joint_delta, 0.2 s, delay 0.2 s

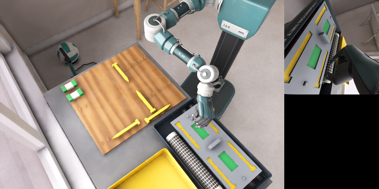R joints 86 19 -91 99 44 -62 20, 595 109 111, 47 -23 -85, 47 88 2, 12, tips 15 27 124, 15 67 125, 7 42 71, -10 40 64, -22 40 58. Torso joints 596. Base. Camera 1013 169 1005, -38 -32 -87, -60 80 -3

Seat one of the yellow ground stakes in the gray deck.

R479657558565608465588499t500499500i500499500m500501503r500500501l501500501 B500500500
